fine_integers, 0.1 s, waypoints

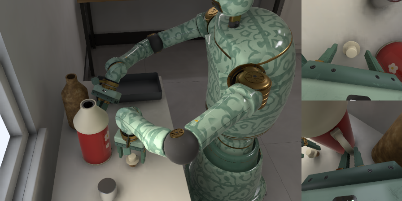R 621 58 839, 38 58 -72, 84 -54 0, 13. L 484 219 770, -1 1 -100, 94 -34 -1, 80. Base. Camera 441 942 1688, -3 -75 -66, -100 4 0
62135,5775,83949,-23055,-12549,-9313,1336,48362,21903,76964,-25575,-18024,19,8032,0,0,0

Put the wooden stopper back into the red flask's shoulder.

62097,5851,83892,-22985,-12643,-9239,44,48385,21955,77000,-25494,-18074,89,4032,-2,24,2
